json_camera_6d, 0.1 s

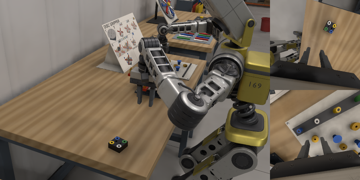R 148 -162 1692, -5 89 45, 60 -34 73, 37. L 38 42 1020, -5 89 45, -93 -21 31, 33. Base. Camera 662, 5 -89 -45
{"right": {"position": [0.148, -0.162, 1.692], "rotation": [-0.800, -0.305, 0.516, 0.598, -0.336, 0.728], "gripper": 0.037}, "left": {"position": [0.038, 0.042, 1.020], "rotation": [-0.373, 0.402, -0.836, -0.927, -0.208, 0.314], "gripper": 0.033}, "base": [0.000, 0.000, 0.000]}

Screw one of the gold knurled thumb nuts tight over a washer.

{"right": {"position": [0.147, -0.148, 1.699], "rotation": [-0.797, -0.307, 0.520, 0.602, -0.335, 0.725], "gripper": 0.037}, "left": {"position": [0.038, 0.042, 1.020], "rotation": [-0.373, 0.402, -0.836, -0.927, -0.206, 0.315], "gripper": 0.033}, "base": [0.000, 0.000, 0.000]}
